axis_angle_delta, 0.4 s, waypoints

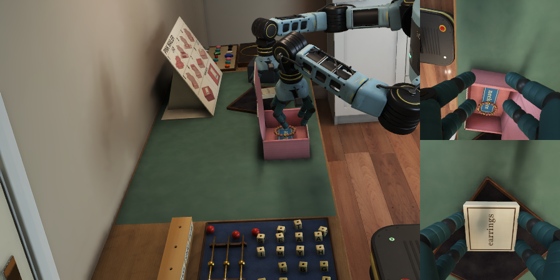R 571 -183 881, 1 0 -100, 98 18 1, 53, tips 19 -33 131, 19 36 131, -19 36 131, -19 -34 131. L 502 254 976, 0 -21 -98, 99 15 -3, 32, tips 18 24 131, 19 -24 131, -19 -24 131, -19 24 131. Base. Camera 536 1602 1640, 13 -88 -46, -99 -9 -11

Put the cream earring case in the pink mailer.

right position: -5.9 11.0 2.9; rotation: 0.04 0.04 -1.00 10.4; gripper: 3.9; thumb: 0.0 1.1 -0.2; index: 0.0 -1.7 -0.3; middle: 0.0 -1.8 -0.3; ring: 0.0 1.6 -0.3
left position: 0.0 0.0 0.0; rotation: -0.82 -0.55 0.17 0.1; gripper: 3.3; index: 0.0 0.0 0.0; middle: 0.0 0.0 0.0; ring: 0.0 0.0 0.0
